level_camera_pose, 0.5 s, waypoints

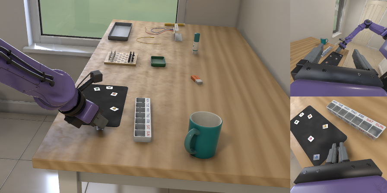R -98 478 777, 42 71 56, 78 3 -63, 10. L -216 198 1160, 34 7 -94, -94 2 -34, 94. Camera 499, 2 45 89, 100 -6 0
R475620444542571556578503437010 L446550540534507406406502466094

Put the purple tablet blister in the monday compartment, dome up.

R480613453544572554576503435008 L446549540
